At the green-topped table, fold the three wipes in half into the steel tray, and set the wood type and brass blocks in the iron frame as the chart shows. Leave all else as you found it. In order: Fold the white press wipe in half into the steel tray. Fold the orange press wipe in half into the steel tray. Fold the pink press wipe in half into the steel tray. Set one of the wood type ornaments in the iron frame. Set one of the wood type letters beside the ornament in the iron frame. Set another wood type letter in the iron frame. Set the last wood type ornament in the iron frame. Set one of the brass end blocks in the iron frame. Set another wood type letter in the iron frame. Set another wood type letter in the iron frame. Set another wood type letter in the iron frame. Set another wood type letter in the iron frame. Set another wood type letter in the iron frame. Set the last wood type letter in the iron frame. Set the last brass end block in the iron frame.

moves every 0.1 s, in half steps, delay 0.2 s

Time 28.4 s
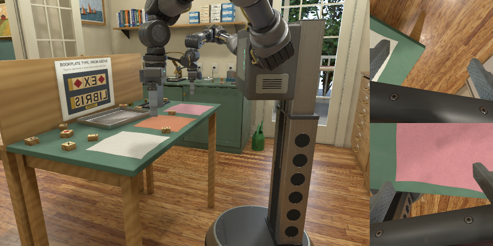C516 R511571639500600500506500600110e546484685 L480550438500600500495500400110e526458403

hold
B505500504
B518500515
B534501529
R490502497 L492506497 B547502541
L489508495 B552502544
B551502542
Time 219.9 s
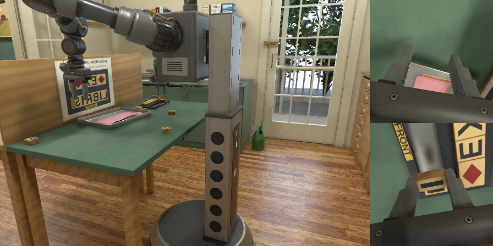C516 R459586690500600500407500536039e509489711 L388557524500600500409500541051e392462469

hold
hold
R500504500
R500510500
R500516500500502500500
R500518502
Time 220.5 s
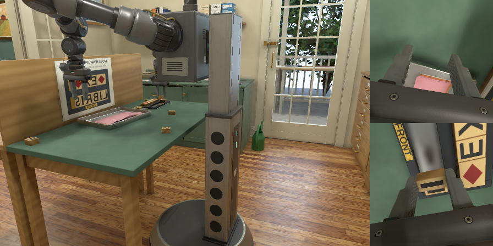C516 R459587690500600500407500536039e509489711 L388557524500600500409500541051e392462469

R500516502
R500514500
R500514500
R500514500
R500514500
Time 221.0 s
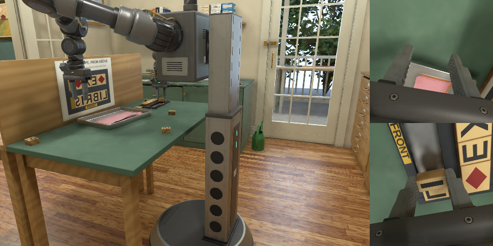C516 R459591691500600500407500537039e508492711 L388557524500600500409500541051e392462469

R500512500
R502508500
R502504502
R502502502500500500497
R500502502500500500497
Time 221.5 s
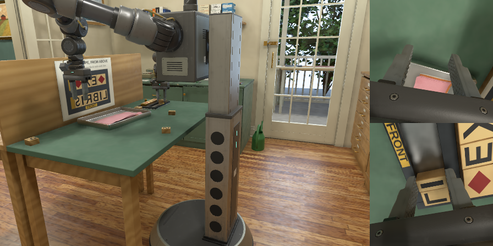C516 R459593691500600500407500537039e508493711 L388557524500600500409500541051e392462469

R500502502500500500497
R500502502500500500497
R500502502500500500497
hold
hold
R502500500500500500510
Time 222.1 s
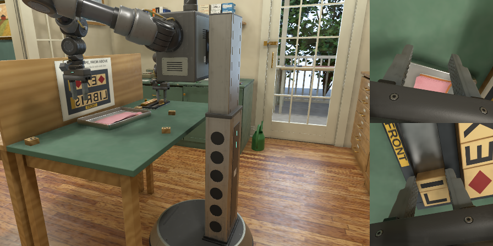C516 R459594691500600500407500537039e508493711 L388557524500600500409500541051e392462469

hold
hold
hold
hold
hold
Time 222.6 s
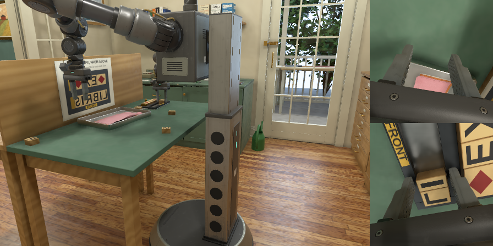C516 R459594691500600500407500537049e508493711 L388557524500600500409500541051e392462469

hold
R500490500
R500478500
R498462498
R493456491
R475464467500498500500e468478490
R456480443500496500503e439484482
R444492425e418492475
